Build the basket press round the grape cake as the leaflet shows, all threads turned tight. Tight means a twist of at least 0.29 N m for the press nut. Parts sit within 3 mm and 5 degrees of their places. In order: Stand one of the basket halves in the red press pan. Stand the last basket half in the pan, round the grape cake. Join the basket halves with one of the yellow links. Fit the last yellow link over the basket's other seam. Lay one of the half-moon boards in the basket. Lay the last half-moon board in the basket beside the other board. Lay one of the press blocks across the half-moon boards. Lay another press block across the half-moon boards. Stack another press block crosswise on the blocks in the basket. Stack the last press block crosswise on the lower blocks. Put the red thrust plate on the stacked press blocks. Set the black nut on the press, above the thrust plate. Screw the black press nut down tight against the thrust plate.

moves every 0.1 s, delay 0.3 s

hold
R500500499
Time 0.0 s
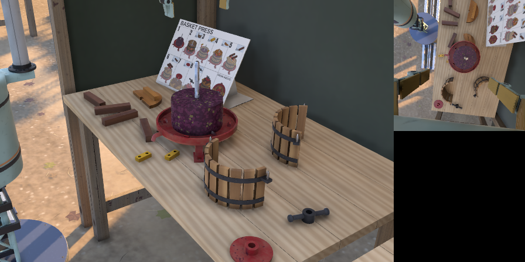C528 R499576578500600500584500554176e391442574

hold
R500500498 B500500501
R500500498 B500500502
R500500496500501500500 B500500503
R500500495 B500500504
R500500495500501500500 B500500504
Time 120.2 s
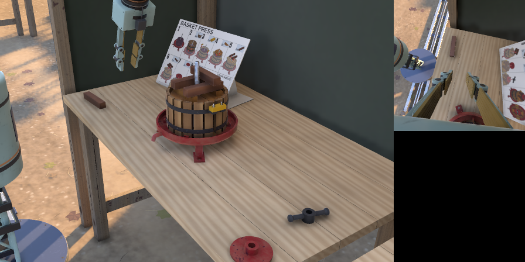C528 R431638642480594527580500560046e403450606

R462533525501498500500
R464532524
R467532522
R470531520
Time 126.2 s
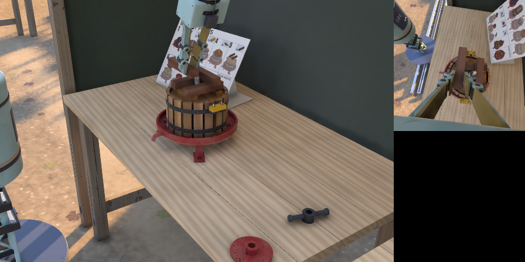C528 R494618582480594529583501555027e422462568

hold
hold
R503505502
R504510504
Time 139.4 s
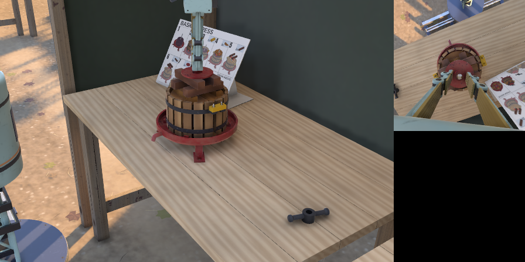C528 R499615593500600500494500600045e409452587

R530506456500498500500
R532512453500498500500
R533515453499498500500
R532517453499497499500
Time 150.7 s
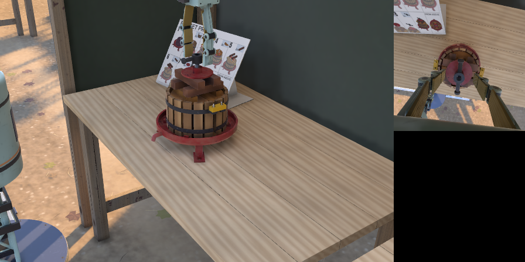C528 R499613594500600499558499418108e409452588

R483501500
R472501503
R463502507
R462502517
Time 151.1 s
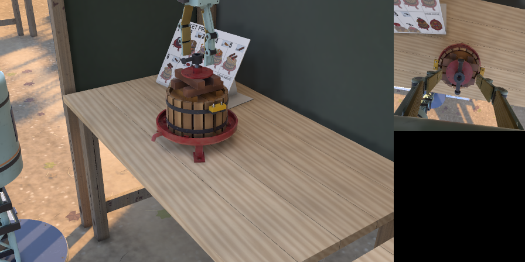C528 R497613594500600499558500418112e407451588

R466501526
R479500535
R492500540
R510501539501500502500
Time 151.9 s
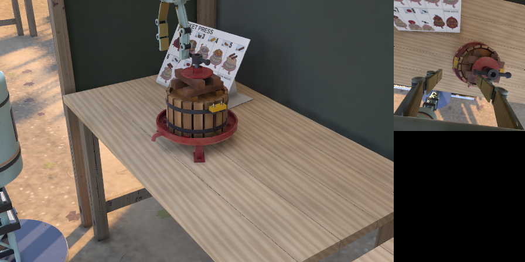C528 R482614614501600499558498418112e400447599

R533501476
R520501465
R506501459
R488500461
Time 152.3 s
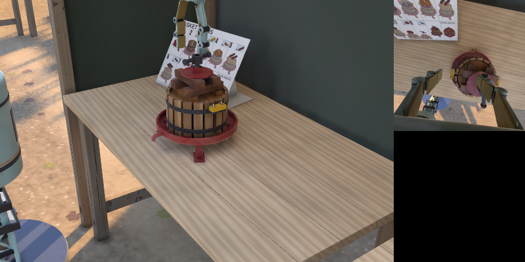C528 R497614614499600499558500418112e410454598

R474500467
R464500482
R459500496
R462500513
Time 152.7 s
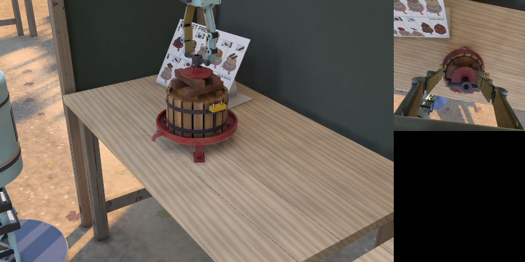C528 R497615599499600501558501418112e408451589

R469500526
R483501536
R496500541
R514501538
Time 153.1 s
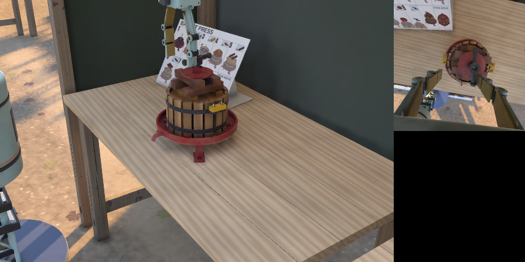C528 R482615599502600501558499418112e398445591

R527501531
R537501517
R541502502
R538501485
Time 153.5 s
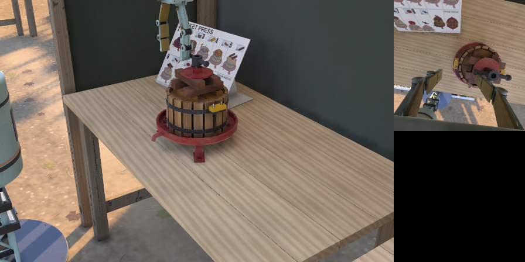C528 R483615615501600499557499418112e402448599

R530501472
R515501462
R502501459
R484500463
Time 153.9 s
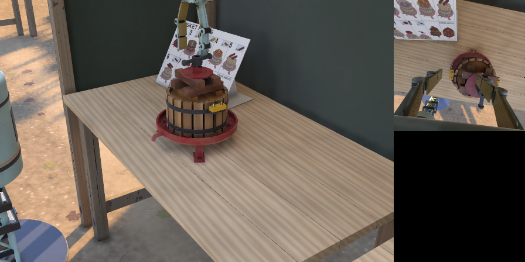C528 R498615614499600499558500418112e411455597

R471500471
R462500485
R459500500
R463500517
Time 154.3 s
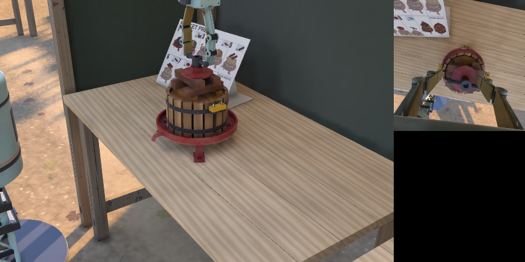C528 R497616598500600501558501419112e408451589

R472500530
R487501538
R501501541
R518501536
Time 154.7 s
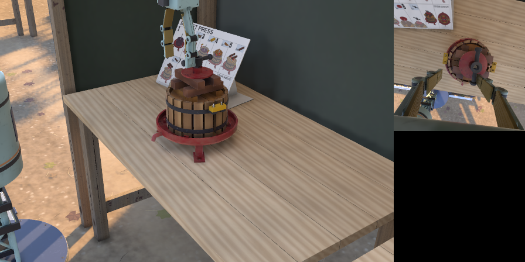C528 R481616600501600500558499418112e399446592

R531501528
R539501512
R541501497
R535501481
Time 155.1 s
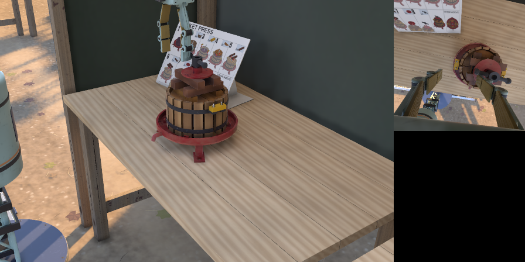C528 R484616615500600499558499418112e403449600

R527501469
R511501461
R497501458
R479500464
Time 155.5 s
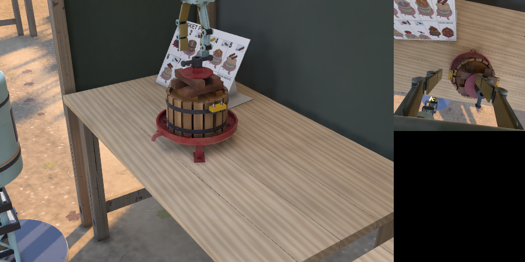C528 R498616613499600499558500418112e412455597

R469500474
R461500490
R460500505
R465500521
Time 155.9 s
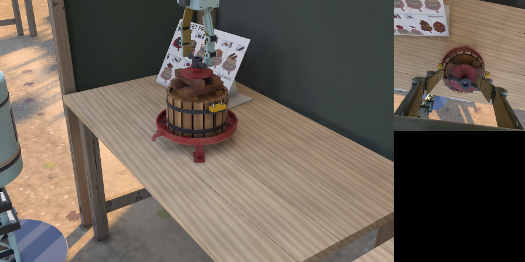C528 R495617597500600501558501418112e408451589

R475500533
R490501539
R504501539
R513500530
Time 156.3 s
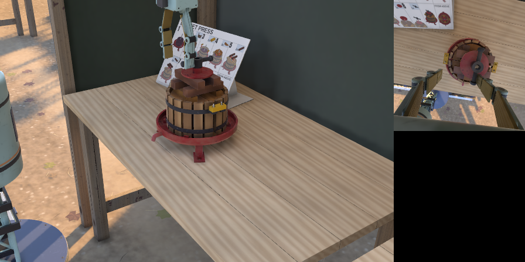C528 R480617601502600500558499418112e399446592

R514501520
R509501509
hold
R501500500
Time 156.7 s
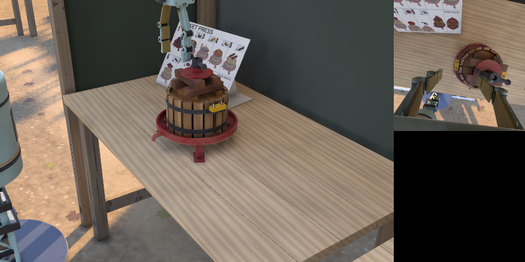C528 R482617615500600498557499418112e402448599

hold
hold
R505500502
R513500505
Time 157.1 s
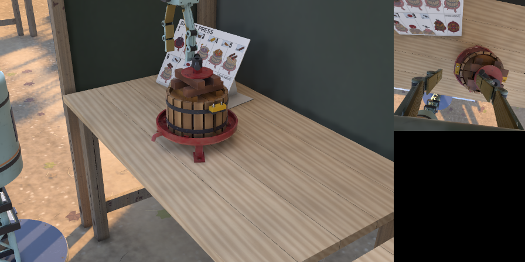C528 R484617616500600500558500418112e403449599

R524500504
R532501499
R534501489
R531501481
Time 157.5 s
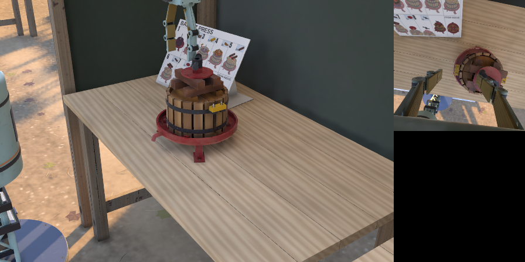C528 R487617617500600500558500418112e406451600

R523501475
R516502475
R506501476
R500500479
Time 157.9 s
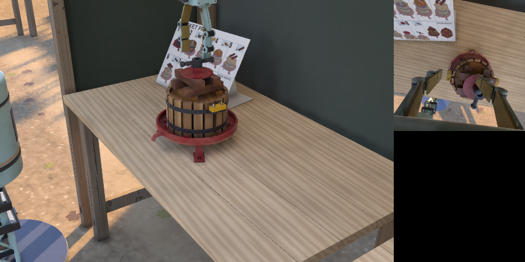C528 R500617612499600500557500418112e413456597

R497500484
R496500487
R495500490
R495500491
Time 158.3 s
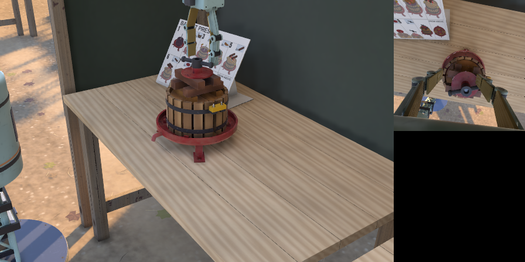C528 R502618603500600501558501418111e414456592

R496499494
R497499496
hold
hold
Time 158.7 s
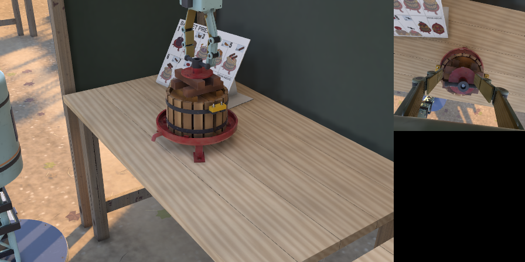C528 R501618600500600501559500419110e413455591

R503496501
R507492504
R507480504
R502470502499501500540
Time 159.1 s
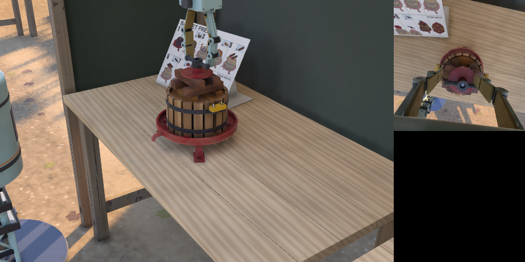C528 R501618600500600501559501419110e413455591

R495463498500501500540
R490463494500500500540
R480466486500500500540
R469468479500500500540
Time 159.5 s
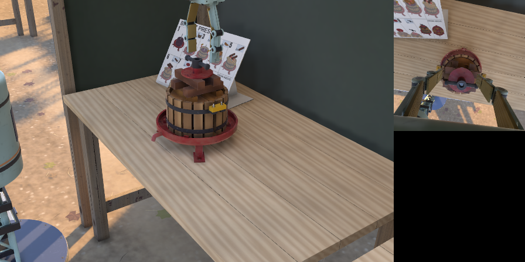C528 R503608601500600500558500418112e408451591

R462471475500500500536
R461475474
R464480476
R468484479
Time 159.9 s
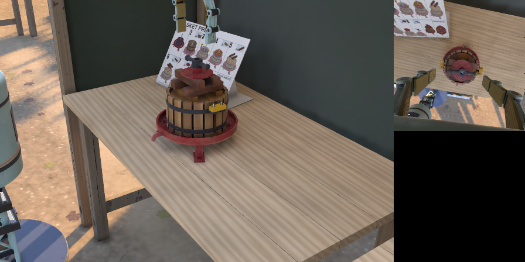C528 R493594594502600500558499418162e392442586

R476489484
R484493489
R493497495
hold
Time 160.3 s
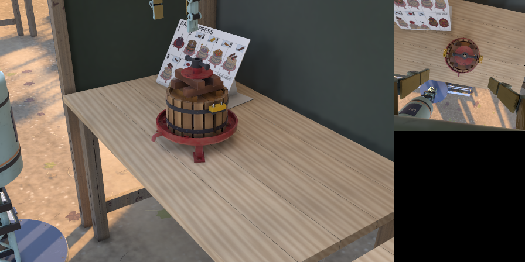C528 R479586585502600501558499418176e378435582

hold
hold
hold
hold
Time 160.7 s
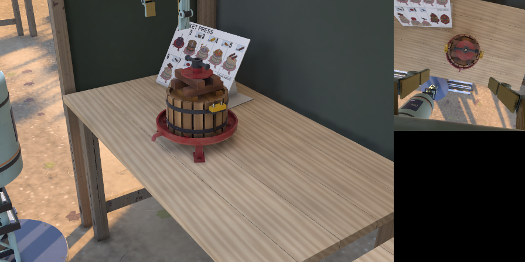C528 R476585583501600500558500418176e377434582

hold
hold
hold
hold
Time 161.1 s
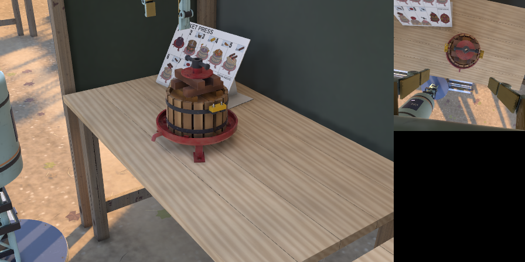C528 R476585583501600500558500418176e377435582

hold
hold
hold
hold
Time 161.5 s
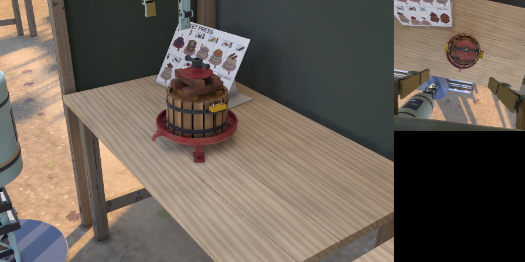C528 R476585583501600500558500418176e377435582

hold
hold
hold
hold
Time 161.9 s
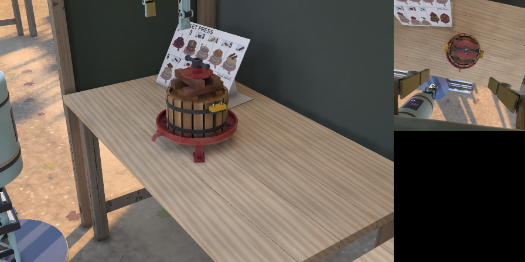C528 R476585583501600500558500418176e377435582

done
